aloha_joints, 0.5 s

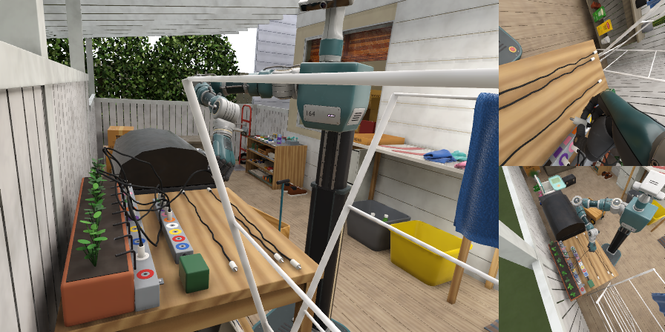R joints 75 70 -96 134 54 -57 -15, 411 -177 138, 32 -37 -87, 23 92 -31, 2, tips 18 35 106, 19 58 107, 7 45 63, -10 43 55, -22 42 50. Torso joints 810. Base. Camera 1053 484 421, -76 -61 -25, -64 77 6
[1.315, 1.214, -1.679, 2.332, 0.951, -0.989, -0.256, 0.02, 0.018, 0.035, 0.106, 0.019, 0.058, 0.107, 0.007, 0.045, 0.063, -0.010, 0.043, 0.055, -0.022, 0.042, 0.050, 0.810, 0.000, 0.000, 0.000]

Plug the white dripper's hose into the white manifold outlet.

[1.218, 1.074, -1.676, 2.345, 0.388, -1.156, 0.182, 0.00, 0.017, 0.043, 0.102, 0.020, 0.050, 0.103, 0.007, 0.044, 0.063, -0.010, 0.043, 0.056, -0.021, 0.042, 0.051, 0.810, 0.000, 0.000, 0.000]
